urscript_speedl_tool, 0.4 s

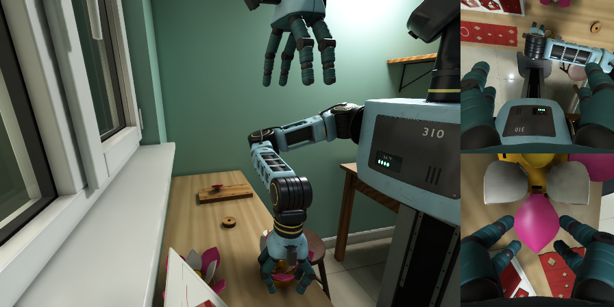R 114 426 378, -1 100 -3, 100 0 -4, 52, tips 19 -34 131, 19 34 131, -19 30 131, -19 -30 131. L 110 -13 390, 0 100 0, -29 0 96, 112, tips 19 66 131, 19 -66 131, -19 -66 131, -19 66 131. Base. Camera 498, -1 30 95, 100 3 0

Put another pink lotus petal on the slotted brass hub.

speedl(in_tool([0.006, 0.001, 0.021, 0.00, 0.00, 0.00]), a=5) # right
rq_move(170) # right
set_thumb([0.000, 0.000, 0.000]) # right
set_index([0.000, 0.000, 0.000]) # right
set_middle([0.000, 0.000, 0.000]) # right
set_ring([0.000, 0.000, 0.000]) # right
speedl(in_tool([0.000, 0.001, 0.000, 0.00, 0.00, 0.00]), a=5) # left
rq_move(0) # left
set_thumb([0.000, 0.000, 0.000]) # left
set_index([0.000, 0.000, 0.000]) # left
set_middle([0.000, 0.000, 0.000]) # left
set_ring([0.000, 0.000, 0.000]) # left
set_base([0.000, 0.000, 0.000])
